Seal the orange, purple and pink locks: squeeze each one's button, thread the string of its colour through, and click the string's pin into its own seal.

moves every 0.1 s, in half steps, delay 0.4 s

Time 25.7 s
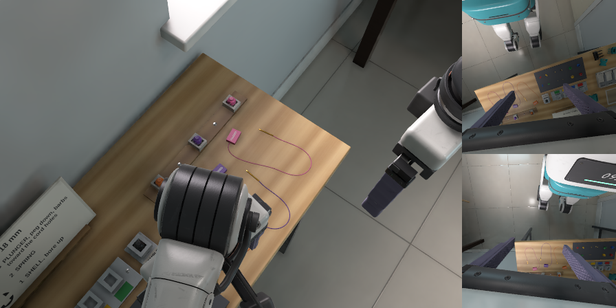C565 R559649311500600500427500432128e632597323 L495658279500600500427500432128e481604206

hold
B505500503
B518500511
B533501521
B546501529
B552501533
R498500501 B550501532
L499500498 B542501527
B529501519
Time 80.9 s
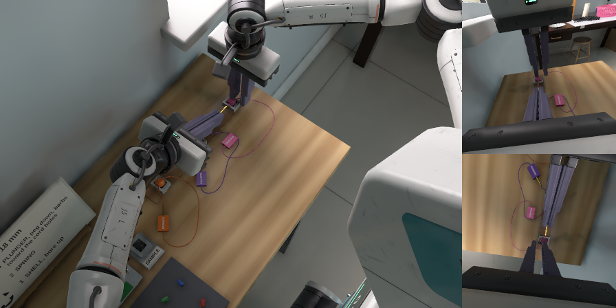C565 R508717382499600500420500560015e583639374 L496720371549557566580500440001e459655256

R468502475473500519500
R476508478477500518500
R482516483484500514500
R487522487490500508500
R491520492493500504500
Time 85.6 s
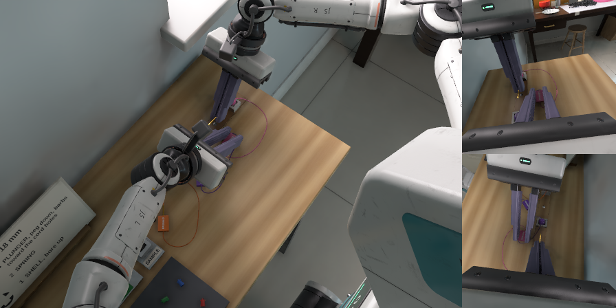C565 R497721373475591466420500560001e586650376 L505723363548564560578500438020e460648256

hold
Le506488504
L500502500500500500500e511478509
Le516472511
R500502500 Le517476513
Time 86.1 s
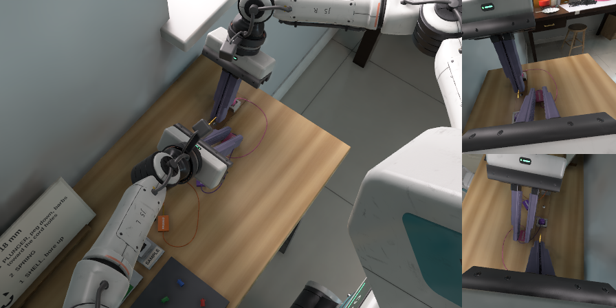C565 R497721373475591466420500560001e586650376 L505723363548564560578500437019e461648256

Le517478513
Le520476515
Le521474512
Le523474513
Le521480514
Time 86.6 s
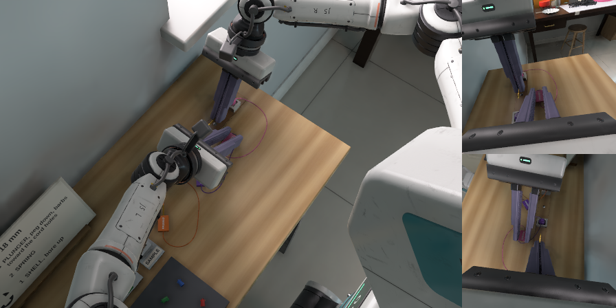C565 R497721373475591466420500560001e586650376 L505723363548564560578500438019e464642259

Le524480515
L500498500e523478511
L500490500
L499482498500492500500
L499476496500476500500
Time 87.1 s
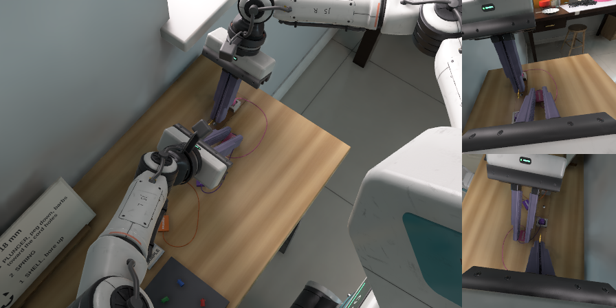C565 R497721373475591466420500560001e586650376 L505723363548564560578500438019e470636262

R502498499502496499500 L499478490500460500500
R505498496504482499500 L498484486500446500500
R507498496508468498500 L495488485500440500500
R513500494511454496500 L492492488500442500500e479518488
R515498495515446495500 L490494495500450500500e498518507
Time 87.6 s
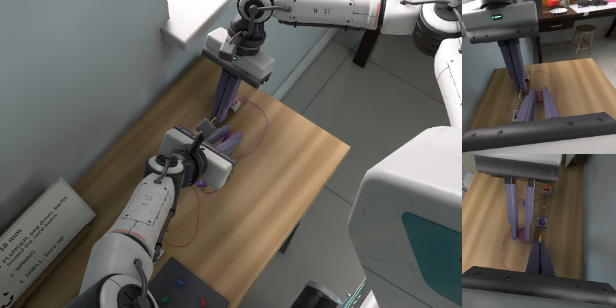C565 R497721373476591466418500557001e586650376 L505719362533564569590500457019e469629259

R515496495515442495500 L491496503502460499500e513512519
R514498498513446496500 L494500506500472500500e517506520
R512498498511456496500
R508498499508470498500 L499500503501498502500
R504498499504486499500
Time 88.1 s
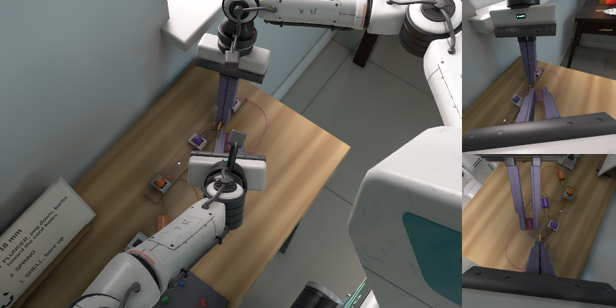C565 R501720371495595470401499513001e578648375 L503717360499564577600499502019e466631258

L500502500500500500500
hold
hold
hold
L499498504
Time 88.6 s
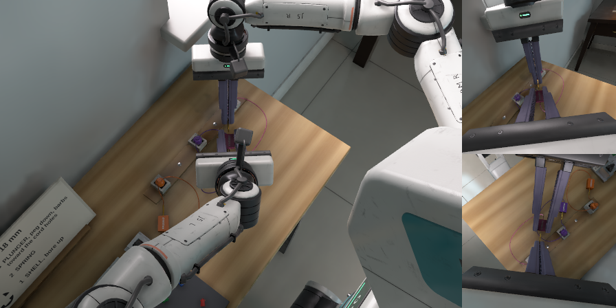C565 R502720371501597475400500494001e574647374 L503717361496564576600500505019e468632259

L499498509
L498498513
L499500515
L499500517
L499498521
L498496526
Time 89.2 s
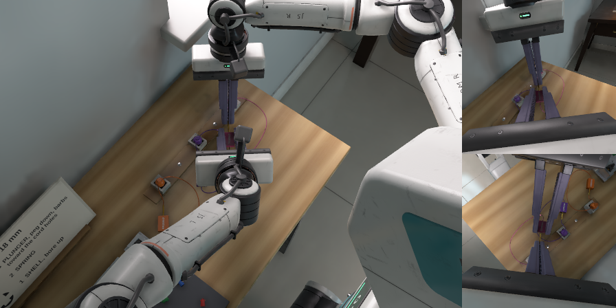C565 R502720371501597474400500495001e575647374 L503717362496564576600500505019e468632260

L496496527
L496496527
L497496522
hold
hold
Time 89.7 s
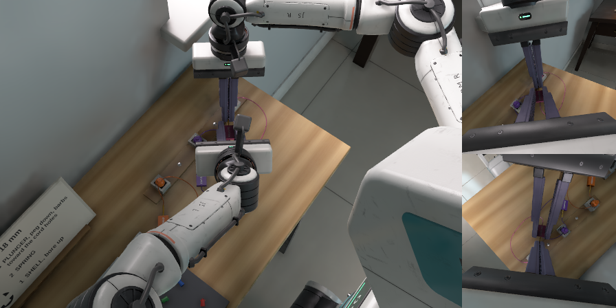C565 R502720372501597476400500495001e575647374 L503717367496565576600500505019e472631263

L497496516
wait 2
L497496509
L497496505
L497496497
L499496492
L499498490
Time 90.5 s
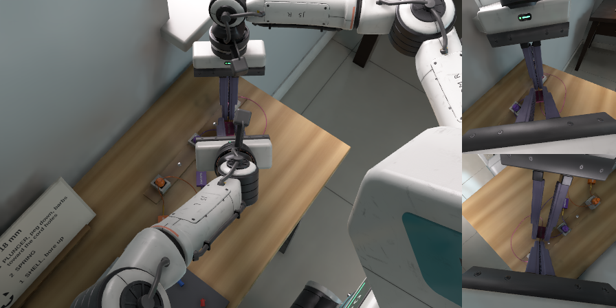C565 R502720373501597477400500495001e575647374 L503717368496566575600500505019e473631263

L501498489
hold
hold
hold
R499502503502500499514
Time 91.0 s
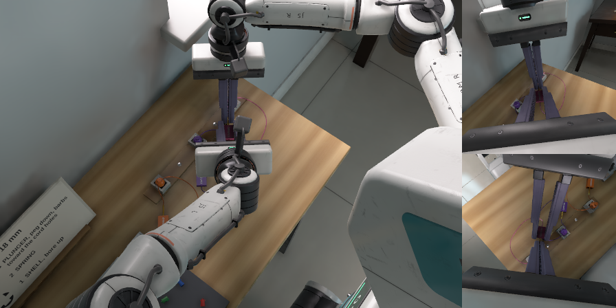C565 R502720371501597474400500495001e575647374 L502717365496564576600500505019e470632261

hold
hold
hold
R501502502
hold
R501490502
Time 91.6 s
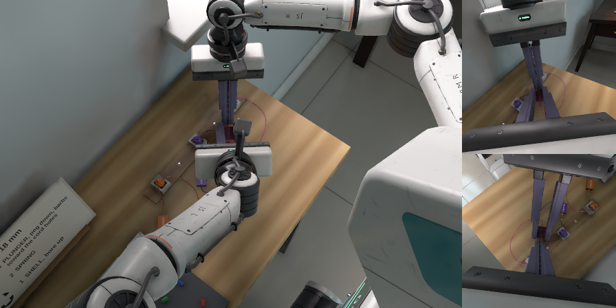C565 R502720370502597474400500494001e574647373 L502717365496564576600500506019e470632261

R501472502
R516450505 L502502499
R545432510e546466506 L507506502
R558430510e559466506 L512510504
R556442509e552478504 L515512508
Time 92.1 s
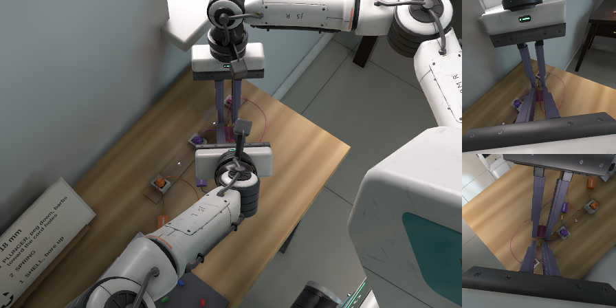C565 R502719371502597475400500494015e574646373 L502716365496564576600500505019e470632261

R538464506e534488501 L515514506
R516484503 L512516504
L505516503
L503516501
L502514499
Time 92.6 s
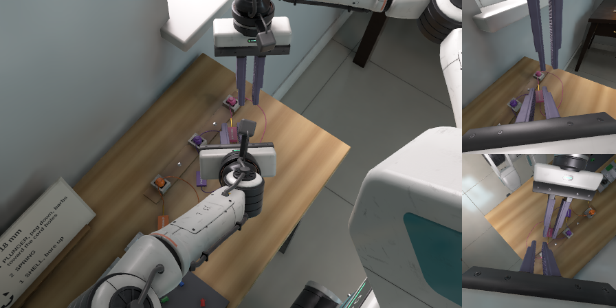C565 R514702374501597475400500495015e587639375 L505719366496564576600500505019e471635263

L500510500
L498506501
hold
L500502500
hold
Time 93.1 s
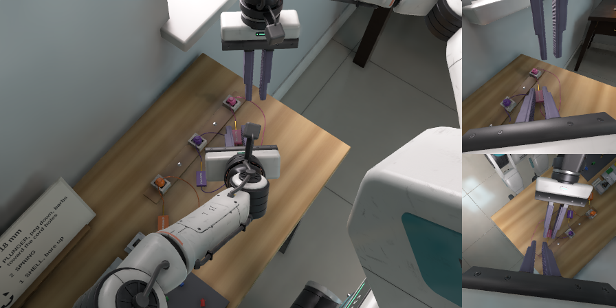C565 R515701374502597475400500494015e587639375 L507723366496564576600500505019e471638265

hold
R500500500500500500540 L500502500500500500517
R500500500500500500540
R500500500500500500540
R500500500500500500540
R500500500500500500539
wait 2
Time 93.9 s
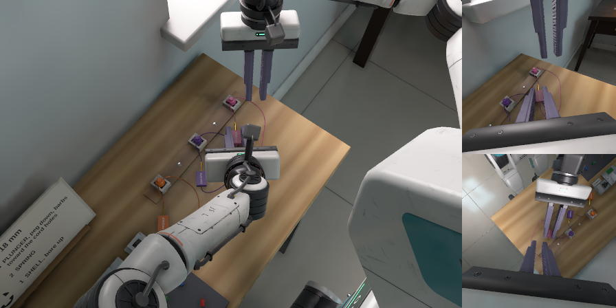C565 R515701374502597475400500494021e587639375 L506723366496564577600500505036e471639265

hold
L500494500
L500480500
L500462500
L501446496
